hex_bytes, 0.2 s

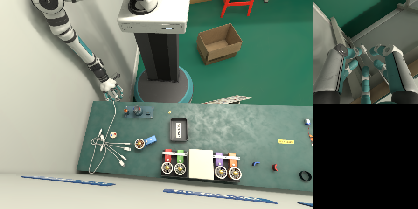R -388 954 453, 24 84 -48, 4 -50 -86, 39, tips 0 -28 147, 27 -9 147, 16 22 147, -16 22 147, -26 -8 147. Base. Camera 1681, -12 92 38, 99 13 0

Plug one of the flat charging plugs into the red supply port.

7F9809804800800800BFC800800800800800800800800800800800800800800800800800800
